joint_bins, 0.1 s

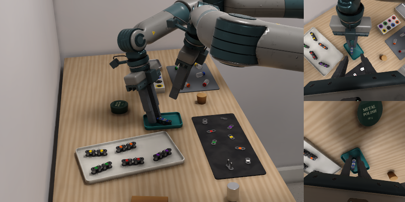R joints 88 22 -95 68 -75 87 76, 680 -115 20, -23 13 -97, -51 -86 1, 21. L joints 104 11 -101 102 -96 69 -107, 608 -89 129, 30 -18 -94, -35 -93 6, 50. Torso joints 615. Camera 644 1284 809, 3 -89 -46, -100 -1 -4

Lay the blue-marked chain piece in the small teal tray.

130 128 129 129 129 129 129 41 128 128 128 128 128 128 128 99 128
